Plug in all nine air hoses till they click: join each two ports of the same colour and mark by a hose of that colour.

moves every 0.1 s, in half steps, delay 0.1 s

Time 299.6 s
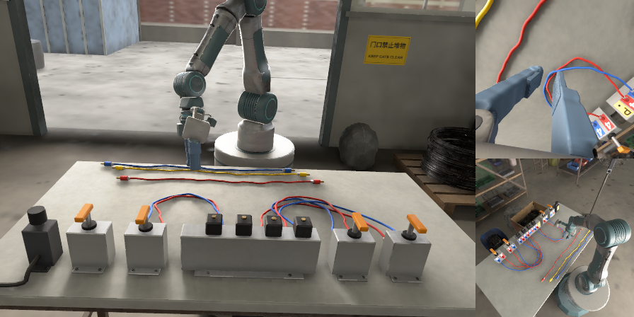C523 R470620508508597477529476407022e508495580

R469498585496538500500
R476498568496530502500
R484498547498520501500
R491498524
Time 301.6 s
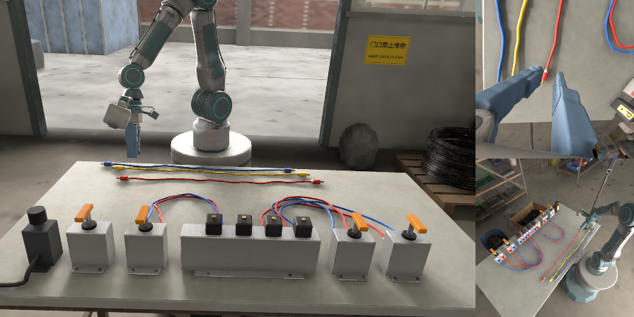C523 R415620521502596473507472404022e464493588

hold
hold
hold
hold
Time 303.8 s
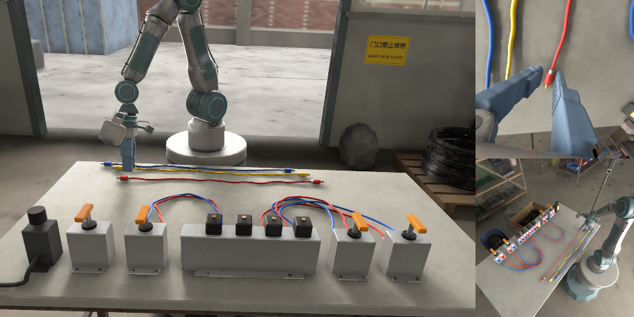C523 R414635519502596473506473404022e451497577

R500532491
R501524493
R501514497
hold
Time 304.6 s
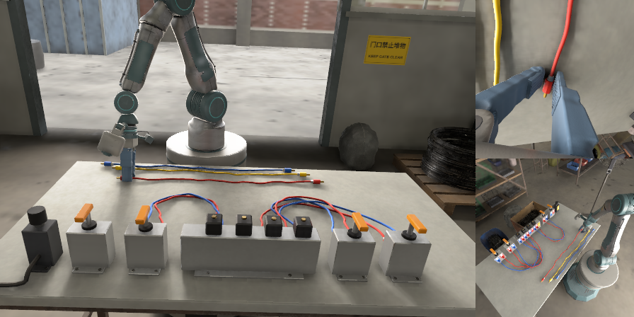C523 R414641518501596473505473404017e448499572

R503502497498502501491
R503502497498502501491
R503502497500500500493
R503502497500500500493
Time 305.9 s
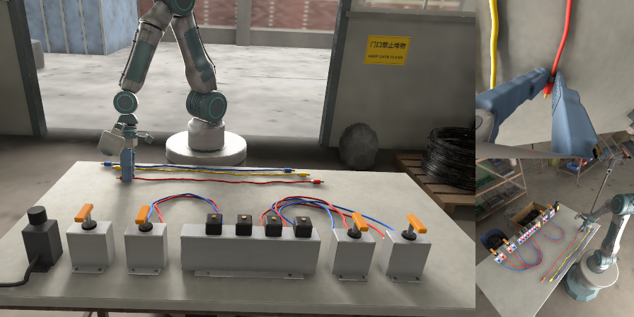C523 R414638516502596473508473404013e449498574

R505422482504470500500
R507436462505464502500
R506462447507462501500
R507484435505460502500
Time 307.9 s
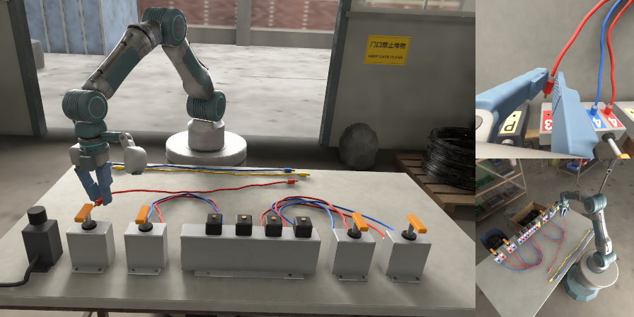C523 R419624451508600499599492485013e446521533

R503530444500472504500
R500538458499480503500
R500532471497488503500
R501518488498494501500
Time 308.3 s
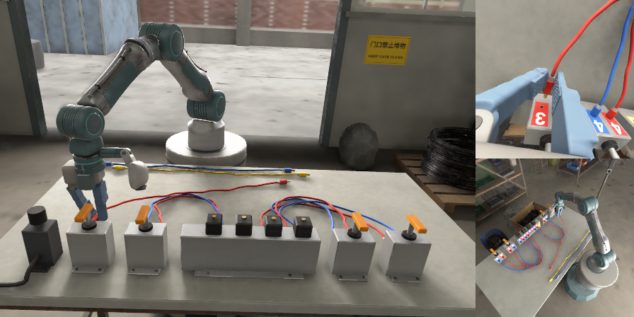C523 R419631442506600501600494500013e445529525

R503504497
hold
hold
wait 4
R500496491
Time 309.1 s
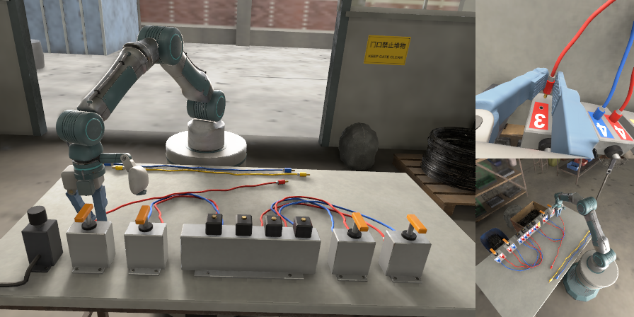C523 R419632441506600500600494501013e445530524

R502496479
R501498473
R501496473498500501500
R501496478
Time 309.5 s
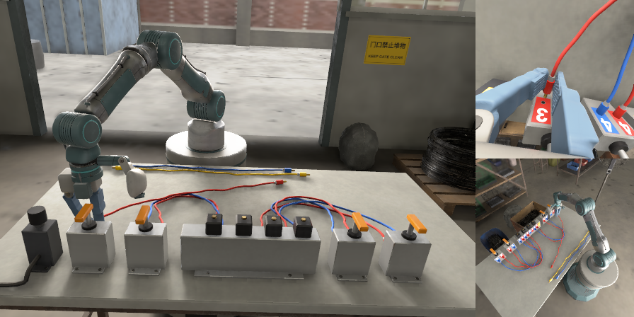C523 R419632436506600501600494501013e445534521

R502494479
R502496481498500501500
R501498484
R502498486
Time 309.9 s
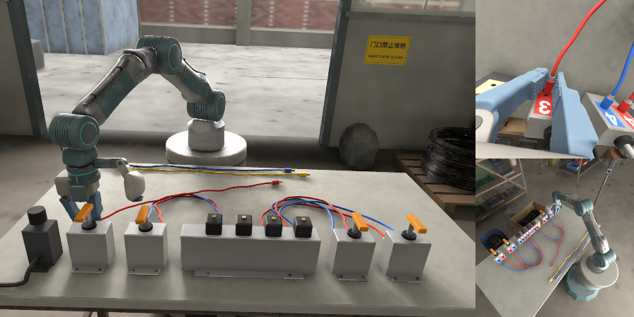C523 R419631433505600500600495501013e445537519

hold
hold
R500498487
R502498479
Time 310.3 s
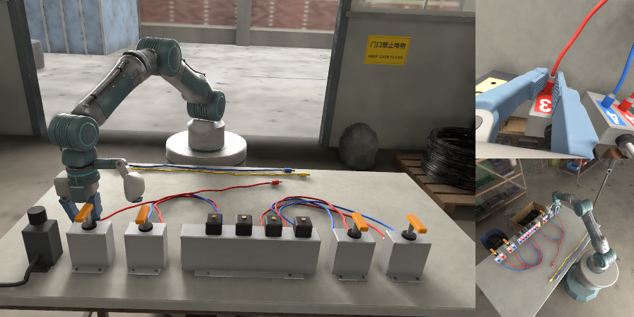C523 R419631432505600500600495500013e445538518

R501498473496500500500
R502498475
R502498475
R502498475
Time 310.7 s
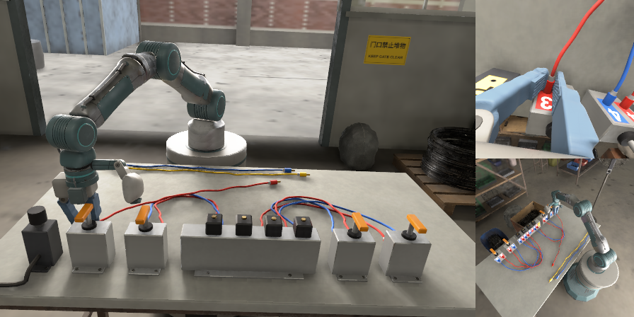C523 R419631431506600501600494500013e444541516

hold
hold
R501498488496500500500
R502498499500500500500
R503498501
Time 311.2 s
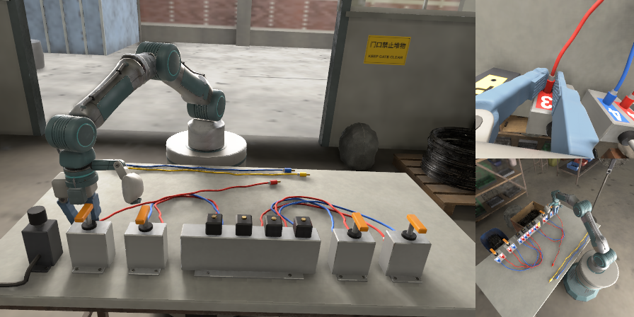C523 R419631431506600501600494500013e444541517

R503498501500500500510
R503498501500500500503
R503494501
R501478506499494498500
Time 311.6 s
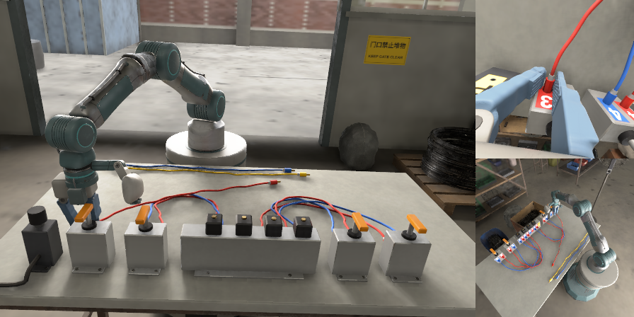C523 R420631430506600502600494500016e445540517

R504458514499488498500
R523444531499478498500
R549448548500468496506
R576464564500460496500
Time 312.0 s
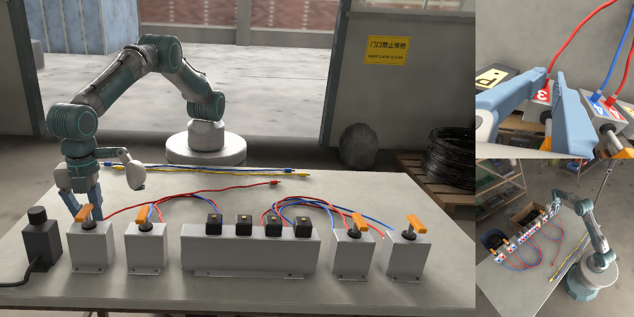C523 R424623436508600502599492514016e447532522

R590486571502458495500
R600498575502458495500
R599500578502458495500
R602500578502458495500
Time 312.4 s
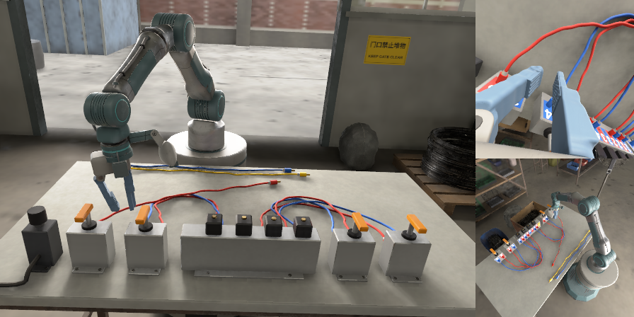C523 R442621450510599505590489542022e456518532

R601500577505458496500
R600500575505458496500
R599500576505458496500
R599500578504458494500
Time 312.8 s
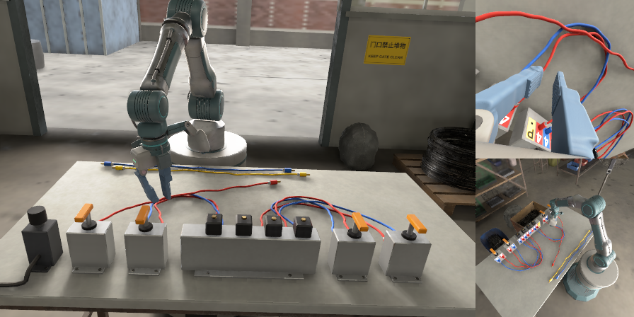C523 R462622465510599510573486566022e465510541

R599500576505458496500
R599500576505460496500
R597500577506460495500
R597500577506458495500
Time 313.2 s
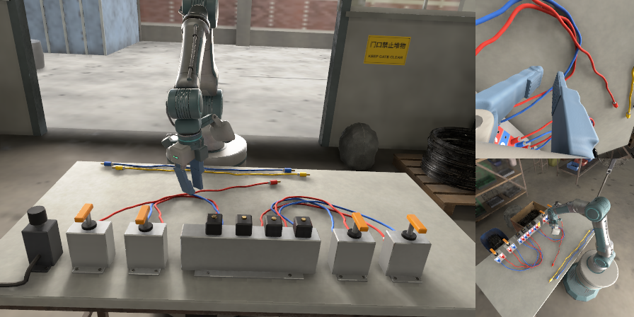C523 R481622481509598515551483584022e474505550

R597502577505458497500
R599502576505458497500
R597500577505458497500
R596500575507458497500
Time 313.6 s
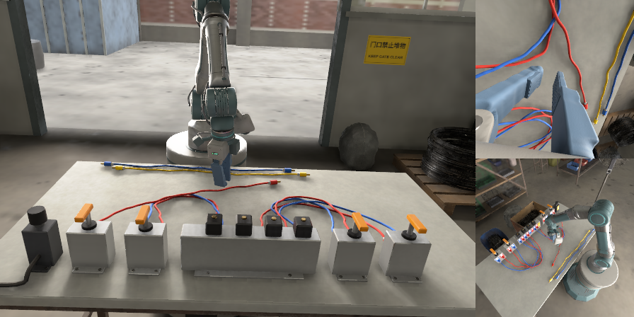C523 R500623496504598520524479595022e482501556

R596502575507460497500
R596508575507460497500
R594514576505460497500
R592522575506458499500
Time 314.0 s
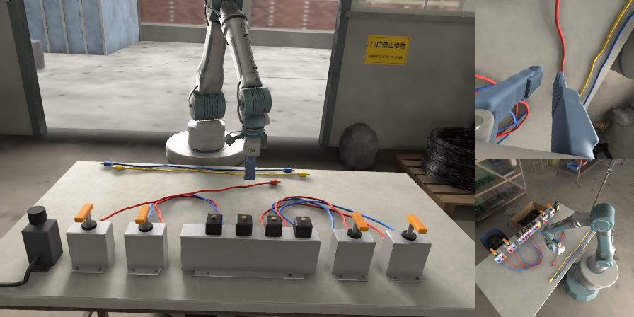C523 R519625511499597525496475597022e490501561

R585528571506460499500
R567528555504470500500
R546522538504480498500
R522510519
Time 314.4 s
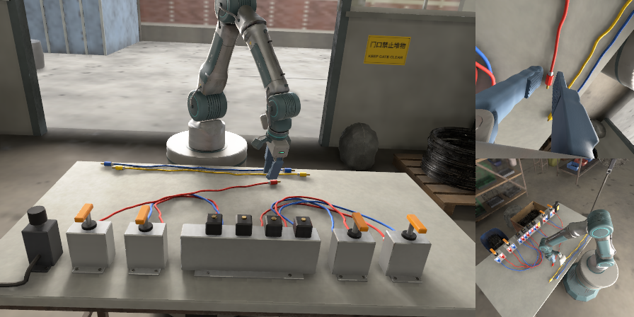C523 R533631523492596526475473593022e499502562

hold
hold
R498498501500500500500
hold
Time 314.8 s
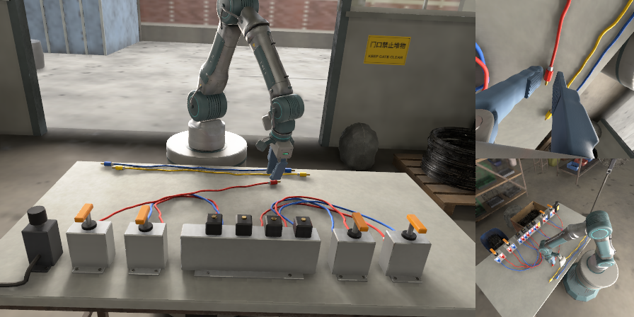C523 R534631523492596527474472592022e499503561

hold
R497510503500498500500
R494524507500496500500
R493534510
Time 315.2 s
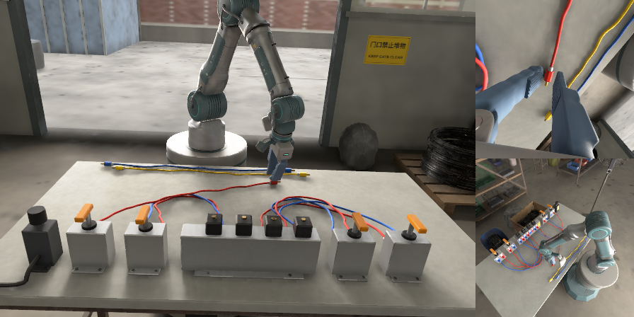C523 R534634524492596527473472592022e500504560

R493536510499498498500
R494532511499498498500
R493526510
R496512506
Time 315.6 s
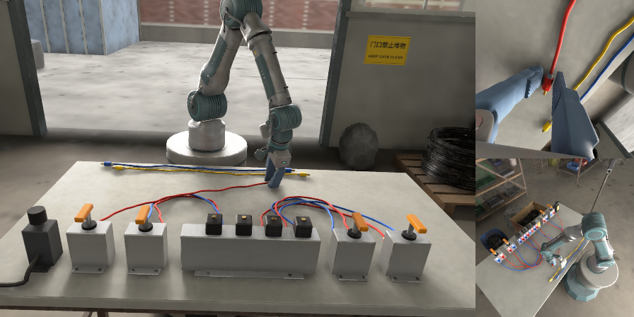C523 R533640525492596527471472592021e502505558

hold
R498504505500500500496
hold
R498504505
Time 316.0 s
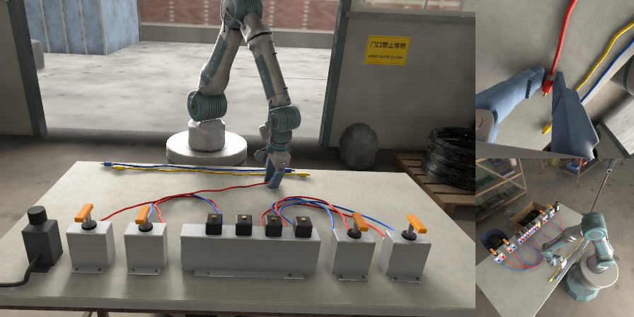C523 R533641526492596526471473592017e502505558

hold
R499500503501500502491
R499500503501500502491
R499500503500500500493
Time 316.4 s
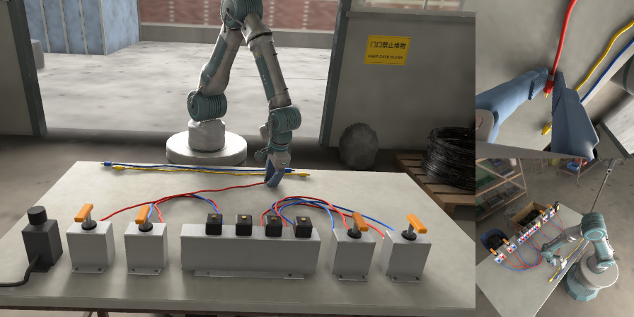C523 R533641526491596526471472592013e503505558

R499500503502500499493
R499500503500500500494
R499500503500500500500
hold
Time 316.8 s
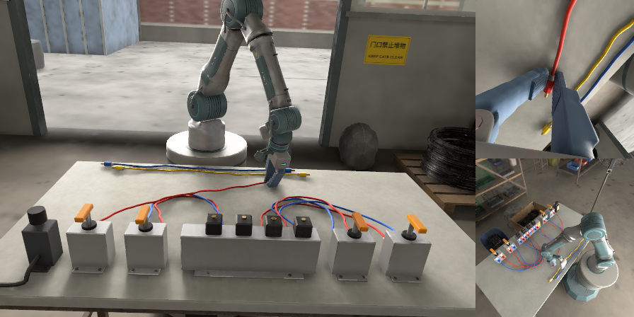C523 R533641526491596526471472592013e503505558

hold
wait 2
R499482503500506500500
R498462501497514499500
R497438493495524498500
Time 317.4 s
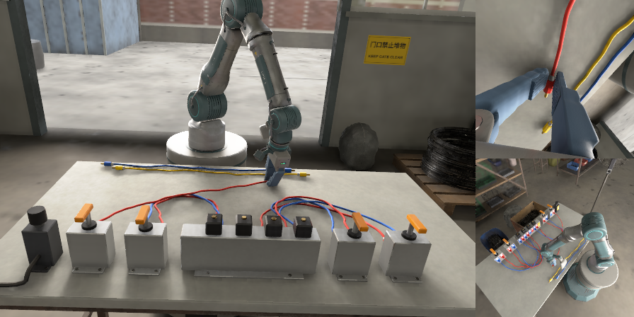C523 R533638526493596526475473593013e501504559

R492426484495532498500
R489438466496538500500
R485460452496540500500
R480482441494540501500
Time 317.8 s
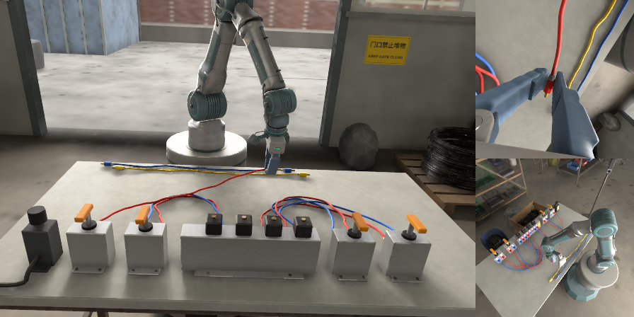C523 R531627520500597524498476597013e494500564

R477490436494540501500
R476494434492540502500
R476496434492540502500
R476496434492540502500
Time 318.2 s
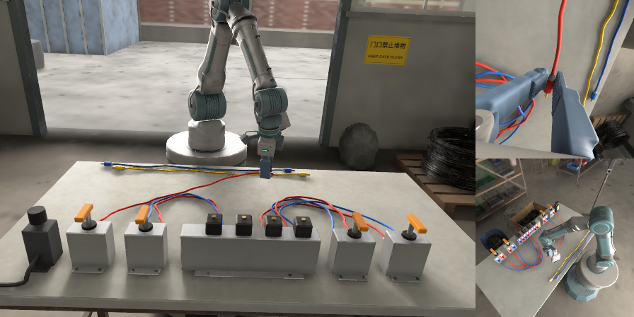C523 R527625506505598519526480595013e492501560

R476494434494540501500
R475494432495540503500
R474496435493540503500
R474496433493540503500
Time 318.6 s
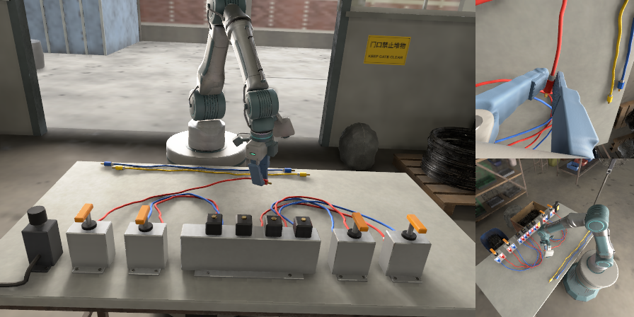C523 R523625492508599514551484584013e490504554

R474494435493538503500
R474494435495538504500
R476494434494540505500
R475496432494540505500
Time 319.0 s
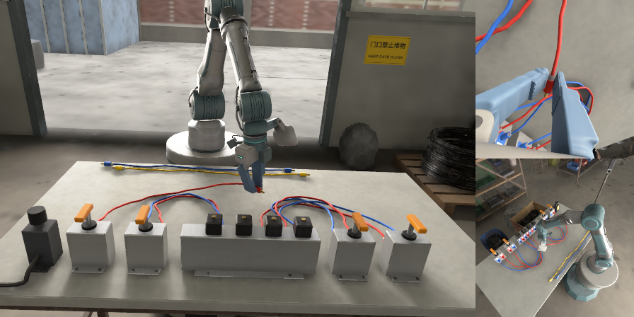C523 R518624479508599508573488567013e488507548

R474494433495540504500
R474494435496540506500
R474494435496540506500
R474494435496538506500
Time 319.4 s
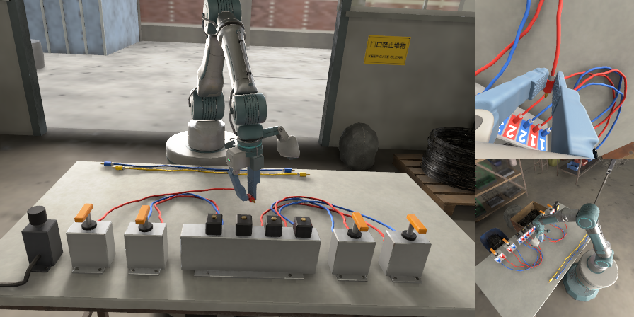C523 R513624465506600504589493544013e488511542

R474496435496538506500
R474496435496540506500
R475502437496540506500
R480516441498534505500
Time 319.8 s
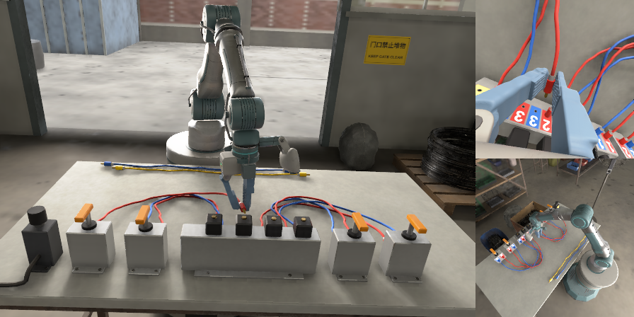C523 R508624451503600501598497518013e487516534

R487532449497528503500
R494538459497522503500
R496532471499516503500
R498518486
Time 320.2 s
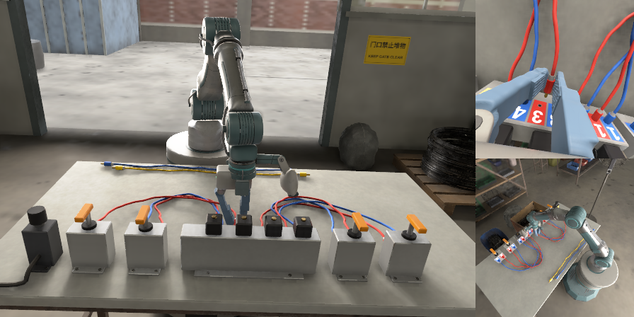C523 R507631442500600500600500502013e488524526

hold
hold
hold
hold
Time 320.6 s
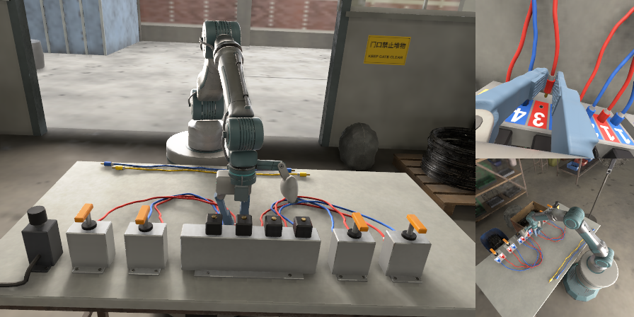C523 R507632442500600500600500501013e488525525

hold
hold
R496498502
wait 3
R498496492
R498494481
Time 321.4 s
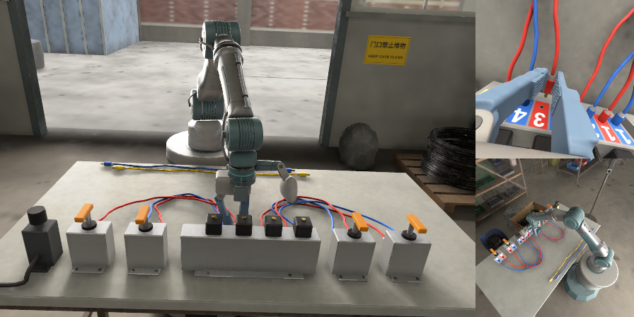C523 R506632442500600500600500501013e488525525

R496496473
R497496475
R498496477497500499500
R500496480
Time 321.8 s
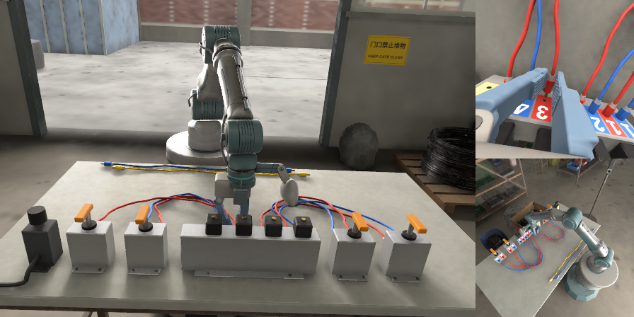C523 R506632436500600501600500501013e488529521

R499496483
R499496483498500501500
hold
hold
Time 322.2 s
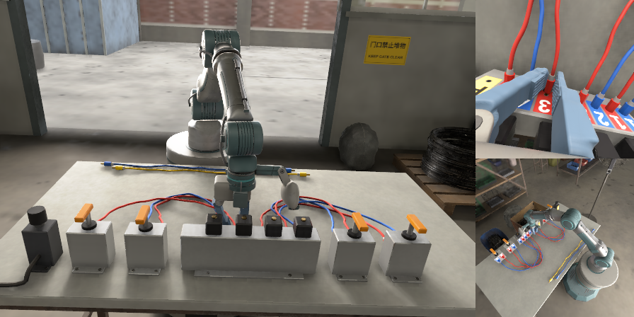C523 R506632433500600500600500501013e488531520

hold
R500498487
R499498478496500500500
R499498474
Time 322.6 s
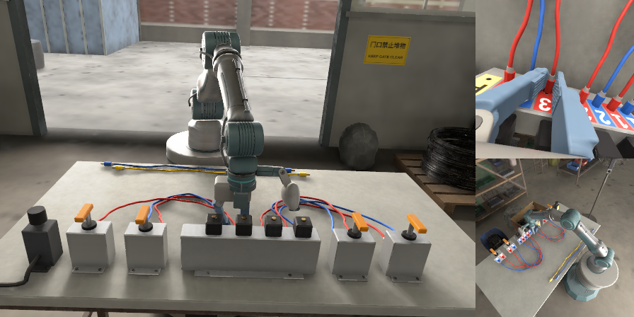C523 R506632433500600500600500500013e489532519

R499498470
R499498470
hold
hold
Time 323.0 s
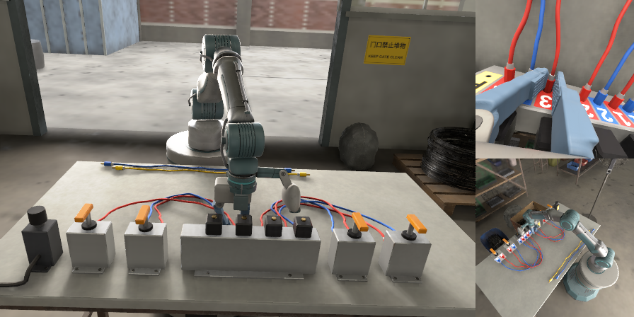C523 R506632432500600501600500500013e489534518

R499498489497500499500
R499498498500500500500
R498498501
R498498501500500500510
R497498499500500500503
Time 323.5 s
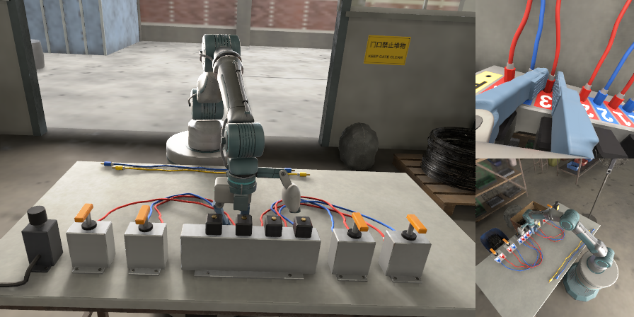C523 R506632432500600501600500500013e489533518

R498496501
R491482504498504501500
R494464511498510496500
R482444533498520496500
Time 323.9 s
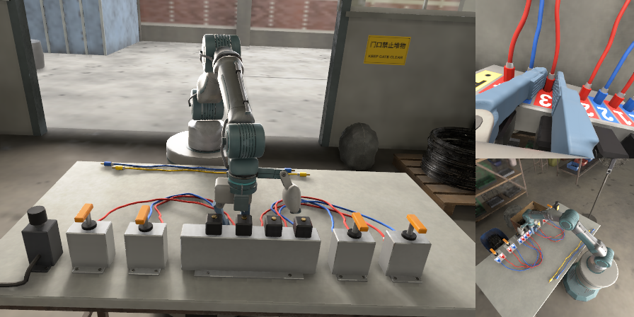C523 R507630431500600501600500499016e488531520

R462440555499528494506
R441458573497532495500
R428484582499532494500
R422500584500532496500
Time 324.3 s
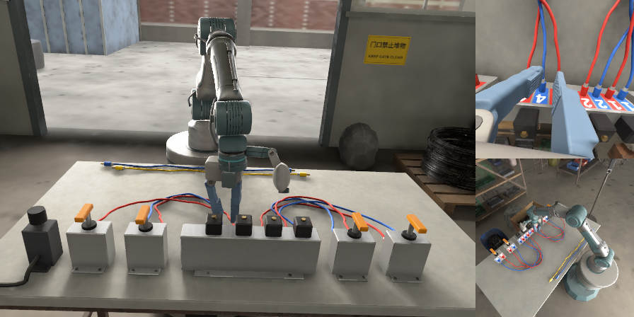C523 R498621442504600499598496480022e481518531

R420500585500534496500
R420500585497534495500
R420500585497532495500
R420500585498532496500
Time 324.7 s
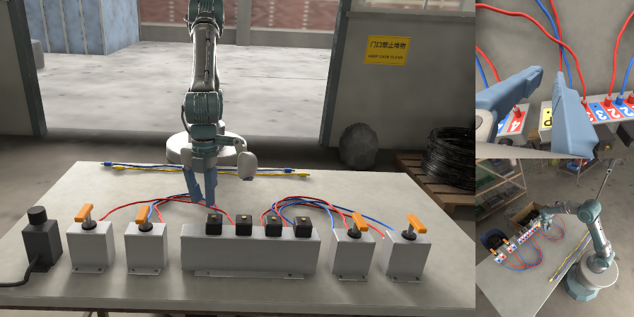C523 R482622459508600496590491458022e473507545

R420500585498532496500
R420500585498532496500
R420500585498532496500
R422500584497532497500
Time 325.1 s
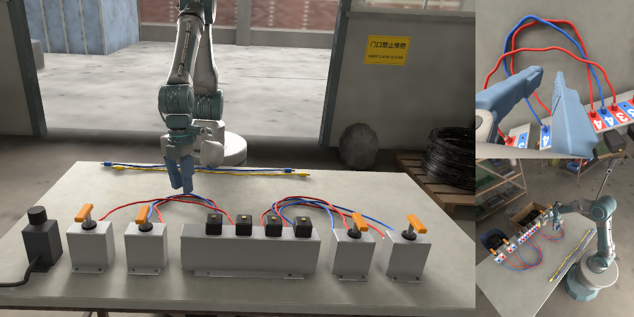C523 R466622476510599493578487439022e467501558

R422500584497534497500
R422500584497534497500
R422500584497532497500
R422500584497532499500
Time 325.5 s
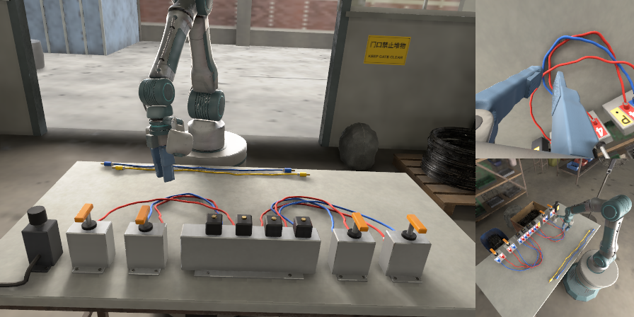C523 R450623492511599487561483423022e463496571

R420500585497532499500
R419502583496532500500
R419502583496532500500
R420502585496534500500
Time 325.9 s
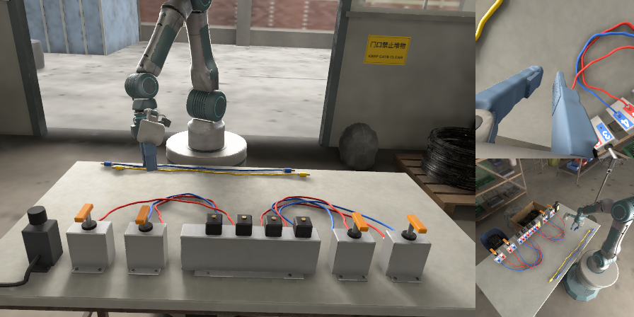C523 R434623509509598481542479412022e462494581

R420504585496534500500
R422508584496532500500
R421516582498532501500
R425524581498532501500
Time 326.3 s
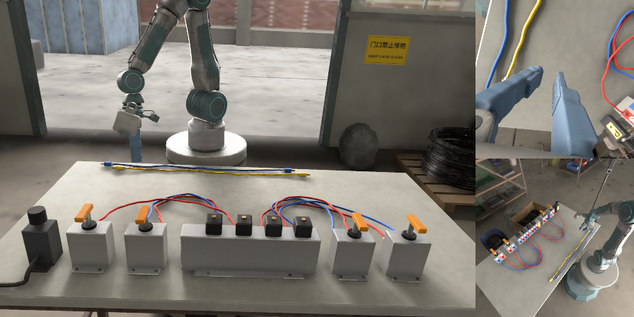C523 R418625525506597475521474406022e460493587

R429530576496530502500
R444526561496524502500
R462518542499516503500
R482510519
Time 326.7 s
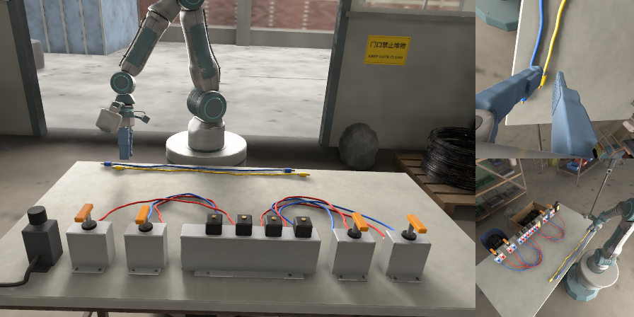C523 R405630538501596472502472404022e454494588

hold
hold
R501496502500500500500
hold
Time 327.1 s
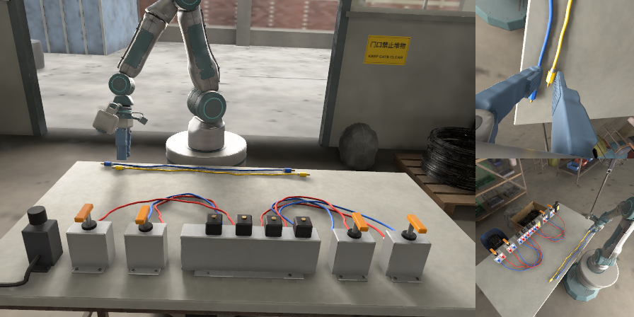C523 R403631540500596472501472404022e454494588

R501498502
hold
R502500499503500501500
R502500499507500501500
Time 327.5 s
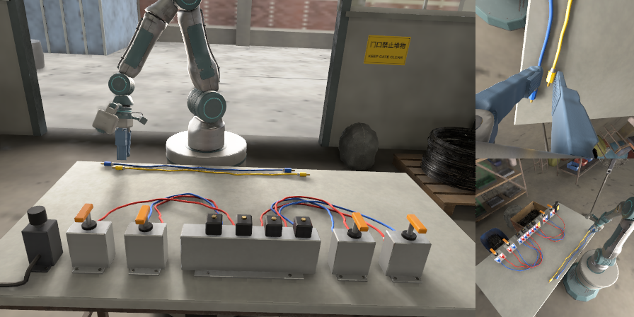C523 R403631540500596473501473404022e453494587

R503502497513500500500
R504502494520500500500
R502504490522500499500
R502504490522500501500
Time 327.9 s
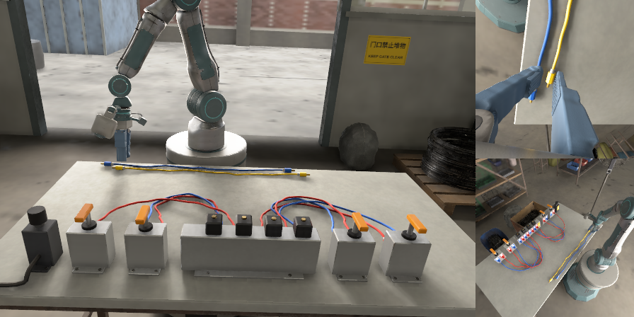C523 R403632538500599484501484401022e452495584

R501506493522500501500
R504508494520500500500
R502516495515500500500
R502524499509500500500
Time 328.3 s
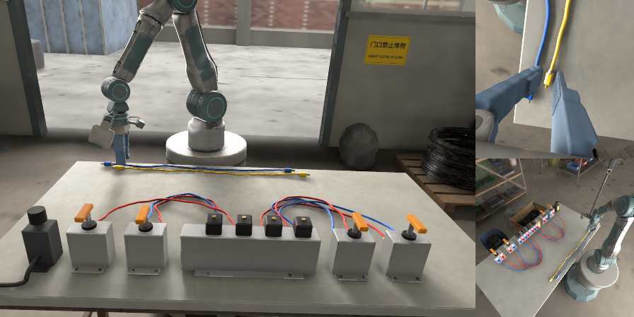C523 R404635537500600498501498400022e449497578

R501528502
R503526503
R503518497
R501508488
